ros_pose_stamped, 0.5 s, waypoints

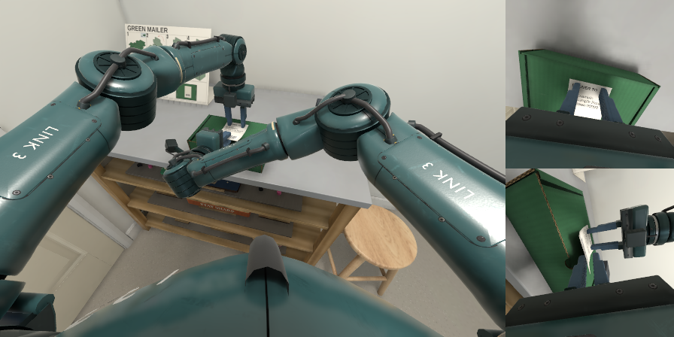R 531 102 103, 94 -23 -25, 24 -6 97, 13. L 634 85 89, 1 0 -100, -22 -98 0, 36. Base. Head 3 47. Camera 107 4 435, 68 4 -73, 5 -100 0
right_pose: {position: {x: 0.5312, y: 0.1024, z: 0.1032}, orientation: {x: 0.622, y: 0.489, z: 0.379, w: 0.480}}
right_gripper: {position: 0.0132}
left_pose: {position: {x: 0.6342, y: 0.0854, z: 0.0895}, orientation: {x: -0.994, y: 0.108, z: -0.004, w: 0.001}}
left_gripper: {position: 0.0360}
base: {forward: 0.0000, left: 0.0000, turn_left: 0.000}
head: {pan: 0.052, tilt: 0.821}

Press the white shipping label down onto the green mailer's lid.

right_pose: {position: {x: 0.5120, y: 0.1071, z: 0.1096}, orientation: {x: 0.623, y: 0.489, z: 0.378, w: 0.480}}
left_pose: {position: {x: 0.6343, y: 0.0853, z: 0.0818}, orientation: {x: -0.994, y: 0.109, z: 0.000, w: 0.005}}
left_gripper: {position: 0.0361}
base: {forward: 0.0002, left: 0.0000, turn_left: 0.000}
